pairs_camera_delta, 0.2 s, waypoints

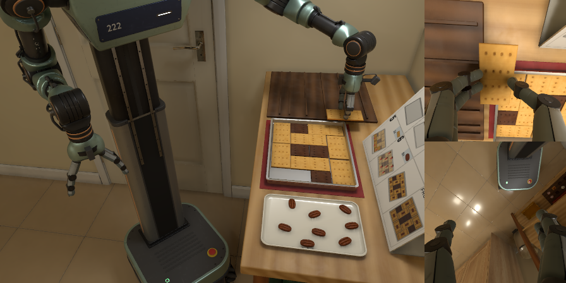R -312 102 915, 6 78 62, 83 -38 40, 126, tips 0 -75 146, 12 74 147, -12 74 147. L 457 -107 1150, 6 78 62, -18 62 -76, 39, tips 0 28 145, 12 -28 146, -12 -28 147. Base. Camera 728, -6 -78 -62

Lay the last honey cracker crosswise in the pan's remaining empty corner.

R: position x=+0 y=+0 z=+0 rotation rx=+0.1 ry=+0.0 rz=+0.0 thumb thumb_x=+0 thumb_y=+0 thumb_z=+0 index index_x=+0 index_y=+0 index_z=+0 middle middle_x=+0 middle_y=+0 middle_z=+0 | L: position x=-39 y=+27 z=-30 rotation rx=-0.2 ry=-0.1 rz=+0.2 grip=-15 thumb thumb_x=+0 thumb_y=-5 thumb_z=-1 index index_x=+0 index_y=+4 index_z=-1 middle middle_x=+0 middle_y=+4 middle_z=-1 | base forward=+0 left=+0 turn_left=+0.0
